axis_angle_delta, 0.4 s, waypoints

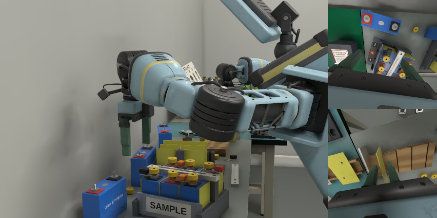R 426 -409 102, 0 0 -100, -16 99 0, 28. L 457 403 204, 0 0 -100, 0 -100 0, 110. Base. Camera -34 1432 511, 37 -91 -18, -93 -37 -2

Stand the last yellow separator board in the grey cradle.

right position: 0.0 0.0 -0.5; rotation: -0.11 -0.96 -0.25 0.1
left position: 0.0 0.0 0.0
base: 0.0 0.0 0.0
